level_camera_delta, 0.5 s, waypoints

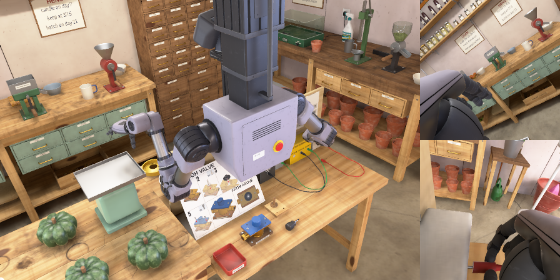R 570 1240 1760, -16 94 31, 97 9 22, 1, tips 14 34 108, 22 54 109, 5 45 63, -12 43 56, -28 40 51. L -453 846 1349, -25 93 25, 68 36 -64, 96, tips 15 12 123, 26 -105 124, 5 -106 125, -16 -106 122, -40 -102 103. Base. Camera 2066, -4 55 83, 100 8 0

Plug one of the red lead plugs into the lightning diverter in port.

R485496512500500500499t506523487i499480485m500500499r500500500l500500500 L499499501500500500500 B500500500
